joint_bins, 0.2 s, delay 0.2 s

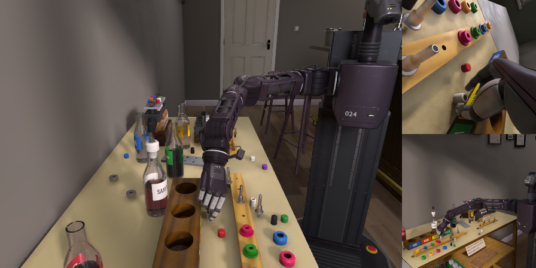R joints 91 47 -108 53 106 -36 -35, 660 -366 825, 15 -25 -96, 86 51 0, 16, tips 12 20 104, 13 59 106, 6 37 62, -8 34 55, -18 33 50. Torso joints 550. Base. Camera 1202 -165 1245, -87 -36 -35, -38 93 -1

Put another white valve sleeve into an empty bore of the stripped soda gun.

128 128 128 128 128 128 128 8 128 130 128 129 123 128 128 128 128 128 128 128 128 128 128 128 128 128 128
